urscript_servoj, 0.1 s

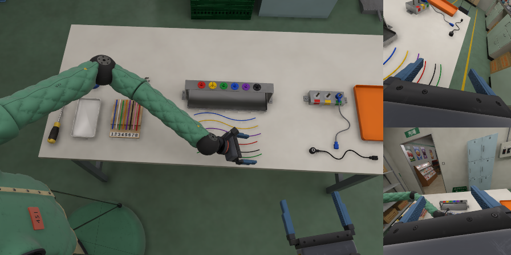R joints 33 50 9 107 -66 69 -33, 729 -447 1409, 47 88 -7, 88 -47 2, 110. L joints 65 17 -91 90 13 -45 -101, 870 -199 909, 72 -46 -52, -46 -88 15, 110. Torso joints 778. Camera 464 -369 2114, 21 30 -93, 80 -60 -1
servoj([0.5739, 0.8718, 0.1636, 1.8757, -1.1508, 1.2089, -0.5779]) # right
rq_move(0) # right
servoj([1.1411, 0.3024, -1.5852, 1.5751, 0.2197, -0.7903, -1.7676]) # left
rq_move(0) # left
set_torso([0.778])

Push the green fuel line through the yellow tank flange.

servoj([1.1838, 0.2706, -1.6521, 1.5422, 0.3170, -0.8466, -1.8440]) # left
